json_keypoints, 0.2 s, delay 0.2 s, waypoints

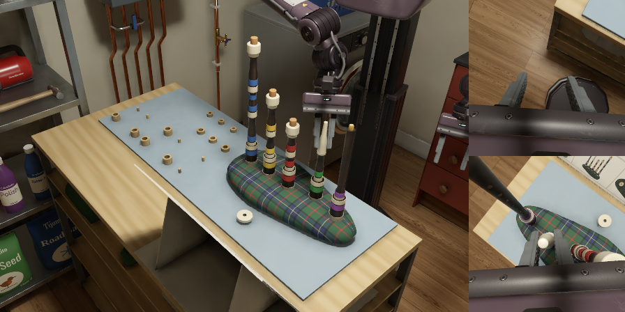R 528 104 245, 42 25 -87, 51 -86 0, 19. L 259 352 141, 34 6 -94, 18 -98 0, 56. Base. Camera 1388 502 903, -63 -49 -60, -61 79 0
{"right": {"points": [477.2, 73.2, 349.8, 517.9, 120.4, 245.3, 538.0, 86.7, 245.3]}, "left": {"points": [218.2, 345.0, 253.5, 265.7, 314.6, 141.0, 252.4, 389.4, 140.8]}, "base": [0.0, 0.0, 0.000]}

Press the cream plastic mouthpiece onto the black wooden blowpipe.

{"right": {"points": [478.0, 74.2, 348.4, 511.2, 131.6, 243.2, 544.6, 75.6, 243.5]}, "left": {"points": [218.9, 344.1, 253.9, 266.4, 313.8, 141.4, 253.0, 388.6, 141.3]}}
